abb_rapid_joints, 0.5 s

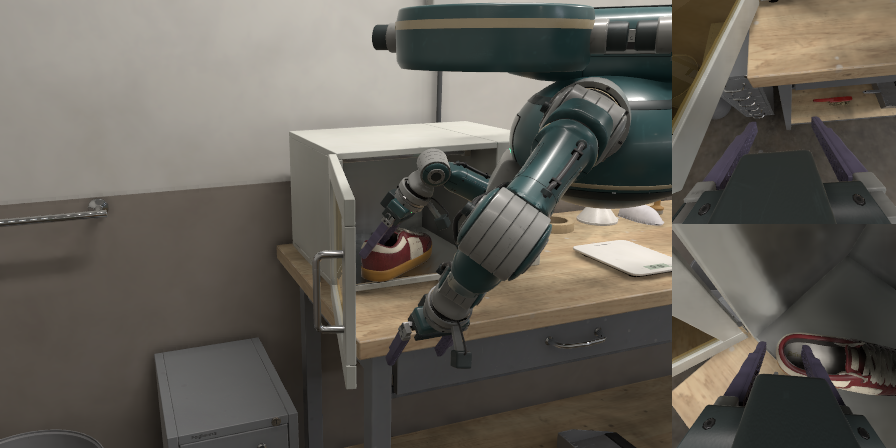R joints 26 8 -34 102 -2 -91 39, 441 -104 981, 59 -6 -81, -9 -100 1, 52. L joints 27 71 -86 125 4 -28 48, 253 152 896, 45 -45 -78, -71 -71 0, 80. Torso joints 670. Camera -61 1086 1400, 43 -86 -27, -90 -44 -1
T_ROB_R: MoveAbsJ [25.7,7.8,-34.2,101.6,-2.1,-90.6,38.9], vmax, fine, tool0;
T_ROB_R: g_MoveTo 51.6;
T_ROB_L: MoveAbsJ [27.3,70.9,-85.6,124.9,4.5,-27.6,47.7], vmax, fine, tool0;
T_ROB_L: g_MoveTo 80.0;
Set_torso [670.0];

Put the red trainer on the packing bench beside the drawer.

T_ROB_R: MoveAbsJ [25.6,8.2,-34.1,101.3,-1.7,-89.6,38.4], vmax, fine, tool0;
T_ROB_R: g_MoveTo 11.6;
